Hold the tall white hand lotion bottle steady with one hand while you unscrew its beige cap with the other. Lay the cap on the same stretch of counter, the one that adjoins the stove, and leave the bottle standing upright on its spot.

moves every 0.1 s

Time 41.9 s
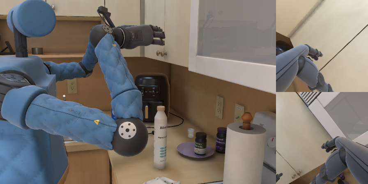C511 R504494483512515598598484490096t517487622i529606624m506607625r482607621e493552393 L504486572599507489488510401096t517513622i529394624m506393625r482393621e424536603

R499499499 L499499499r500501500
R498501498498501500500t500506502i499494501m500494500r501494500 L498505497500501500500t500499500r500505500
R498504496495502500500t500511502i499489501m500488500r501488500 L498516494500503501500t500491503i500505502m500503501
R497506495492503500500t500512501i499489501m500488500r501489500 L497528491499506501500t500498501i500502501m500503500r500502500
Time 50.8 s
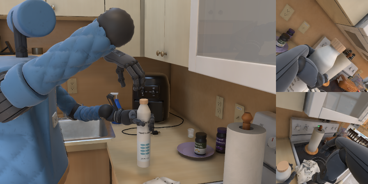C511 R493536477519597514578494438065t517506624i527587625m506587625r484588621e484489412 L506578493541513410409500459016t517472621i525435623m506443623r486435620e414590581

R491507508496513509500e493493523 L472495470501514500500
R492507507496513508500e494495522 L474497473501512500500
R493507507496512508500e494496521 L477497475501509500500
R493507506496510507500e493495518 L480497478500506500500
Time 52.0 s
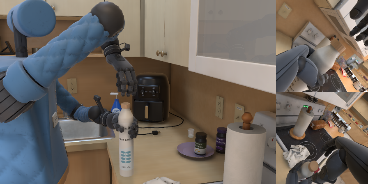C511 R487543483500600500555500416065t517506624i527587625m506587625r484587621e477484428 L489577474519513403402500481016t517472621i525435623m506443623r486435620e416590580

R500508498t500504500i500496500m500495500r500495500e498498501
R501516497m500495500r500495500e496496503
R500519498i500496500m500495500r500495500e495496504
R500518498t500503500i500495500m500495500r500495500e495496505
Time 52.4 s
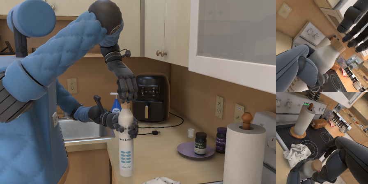C511 R488550482500600500555500416055t517510624i527582625m506580625r484581621e476482429 L489578474519513403402500481016t517472621i525435623m506443623r486435620e416590580

R500514498t500503500m500495500r500495500e496497505
R499510499t500504500i500495500m500495500r500495500e497498505
R499505499t500504500i500495500m500495500r500495500e498499503
Rt500504500i499495500m500495500r500495500
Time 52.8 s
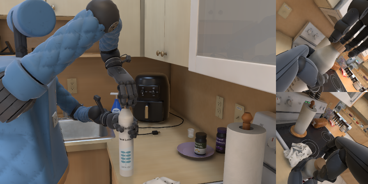C511 R488554482500600500555500416044t517514624i526576625m506574625r485575621e474481431 L489577474519513403402500481016t517472621i525435623m506443623r486435620e416590580

Rt500504500i499494500m500495500r500495500 Lt504476493
Rt500505500i499494500m500495500r500495500
Rt500505500i499494500m500495500r500495500
Rt500505500i499494500m500495500r500495500
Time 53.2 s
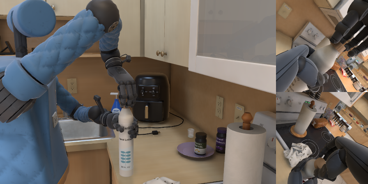C511 R488554482500600500555500416032t517520624i525569625m506568625r486568621e474481431 L489577474519513403402500481017t517472622i525435623m506443623r486435620e416590580

Rt500506500i499494500m500499500r500495500
R498499499t500506500i499494500r500495500
Rt500506499i500496499m500497499r501494500
Rt501517495i499490496m500492497
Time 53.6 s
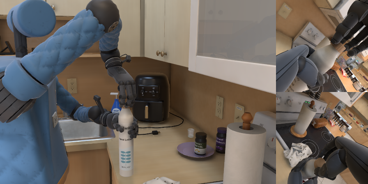C511 R488554482500600500555500416028t517523624i525566625m506567625r486562621e474481431 L489577474519513403402500481017t517472622i525435623m506443623r486435620e416590580

Rt502523493i499486495m500491497
hold
Rt502522494i499486496m500490497r500499500
hold
R499498499500499500500
R499498499500493500500
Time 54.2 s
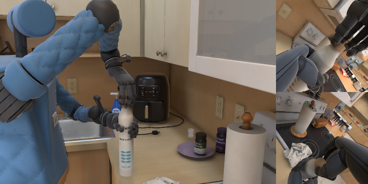C511 R488554482500600500555500417025t517524624i525565625m506567625r486559621e474481431 L489577474519513403402501481017t517472622i525435623m506443623r486435620e416590580

R498499499500485500500
R498498499500478499500t501524493i499485495
R498498499500473499500t500527491i499483494m500490496
R498498499500467500500t499530489i498481493m500490496 Lt503476493m500507498r500506498
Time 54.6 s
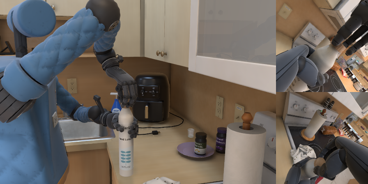C511 R488554482500600500578499437025t521524624i525565625m506565625r486559621e475480426 L489577474520513403402500480017t518472622i525435623m506443623r486435620e416591579

R499498499500460500500t497531489i498480493m500490496
R499498499501453500500e508503459
R498498499501448500500t494530489
R497497498500446500500
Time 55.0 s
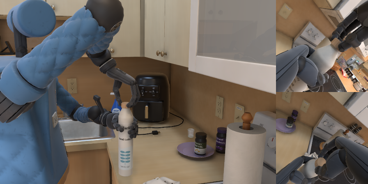C511 R488554482500600500600500500024t516526623i525565625m506567625r486559621e479482409 L489577474519513403402500480017t518472622i525435623m506444623r486436619e416591579

R498497498500446500500t502530489m500487495e511523445
R499498498500450500500
R499498498500453500500t506530490m500485495
R499497499501457500500e505527466
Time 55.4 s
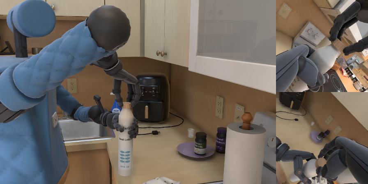C511 R487554482501600499571500570024t514525623i525564625m506568625r486559621e483493388 L489577474519514403402500481017t518472622i525435623m506444623r486437619e417590580

R500497499501461501500
R499498499500463501500
R500498500500463500500e512534492
R500497500500462501500e516542499 Lt501476493i500509498m500507497r500504499
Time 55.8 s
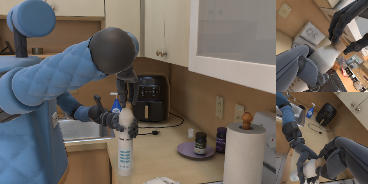C511 R487554482501600500528500596024t515525623i525564625m506567625r486559621e486505380 L489577474519514403402500481017t518472622i525435623m506444623r486437619e417590580

R500498499500462501500
R500498499500460501500t505531489m500487495
R499497500499457501500
R499497500499453501500
